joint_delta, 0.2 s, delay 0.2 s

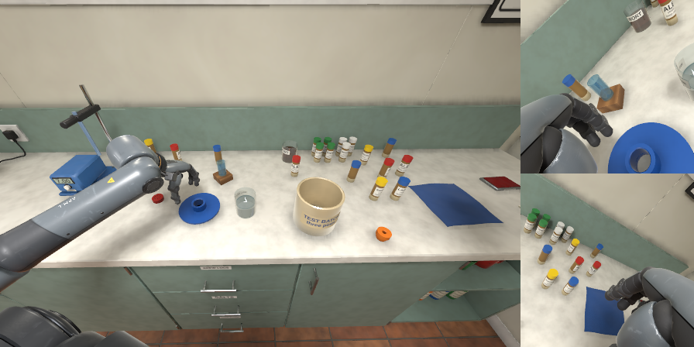R joints 4 126 22 115 111 -64 38, 520 -313 376, 0 0 -100, 100 0 0, 96, tips 17 -13 122, 29 106 123, 6 107 125, -18 107 121. L joints -20 68 19 131 55 -69 31, 472 415 110, 0 0 -100, -100 -6 0, 70, tips 17 -3 123, 28 -90 125, 6 -90 125, -13 -40 67. Torso joints 657. Head 21 39. Camera 130 31 544, 73 28 -62, 36 -93 0

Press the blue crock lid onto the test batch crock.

R499501500500500500500500 L535501416473451536522500t500500500i500500500m500500500r500500500
